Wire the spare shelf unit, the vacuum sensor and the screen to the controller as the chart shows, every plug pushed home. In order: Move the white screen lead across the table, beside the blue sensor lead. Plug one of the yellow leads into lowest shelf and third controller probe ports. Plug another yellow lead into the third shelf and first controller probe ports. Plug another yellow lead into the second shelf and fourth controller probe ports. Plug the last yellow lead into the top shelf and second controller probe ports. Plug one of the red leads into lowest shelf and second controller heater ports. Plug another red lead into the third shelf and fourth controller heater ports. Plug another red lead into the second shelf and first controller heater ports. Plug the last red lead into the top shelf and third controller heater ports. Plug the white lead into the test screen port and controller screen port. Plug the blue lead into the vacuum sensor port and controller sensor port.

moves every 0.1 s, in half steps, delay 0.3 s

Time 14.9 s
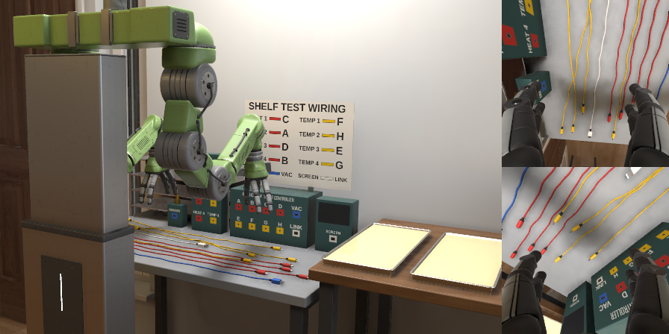C508 R508599697510599503474500596126t518426647i518574647m482574647r482426647e471569631 L418603752503600506451507413126t518574647i518426647m482426647r482574647e386569682

R400558552498554506500t500512500i500488500m500488500r500512500e476506517 L437552531496502502500t500488500i500512500m500512500r500488500
R397558553500554507500t500511500i500489500m500489500r500511500e477508518 L435550530496502502500t500489500i500511500m500511500r500489500e489510505
R395556549503552507500t500509499i500489499m500489499r500511499e489506512 L436550526t500491500i500511500m500511500r500489500e484514509
R397554543504546508500t500506500i500489500m500489500r500511500 L437546524499502502500t500494500i500511500m500511500r500489500
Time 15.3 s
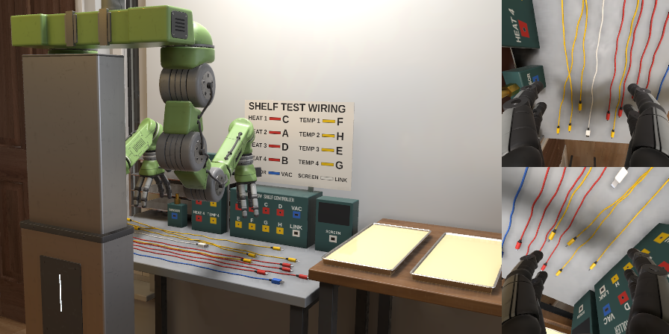C508 R495606702508600499497501600118t518433647i518567647m482567647r482433647e468570634 L410609754502600504450505414118t518567647i518433647m482433647r482567647e384571683

R398556541505540506500t500505500i500489500m500489500r500511500 L437546524499502502500t500495500i500511500m500511500r500489500
R401556543504534505500t500505500i500488500m500488500r500512500 L437548524499502502500t500495500i500511500m500511500r500489500
R400556545504530505500t500507500i500489497m500489497r500511497 L438550525t500493500i500511497m500511497r500489497
R400556545504526505500t500508500i500489492m500489492r500511492 L440548527500502503500t500492500i500511493m500511493r500489493
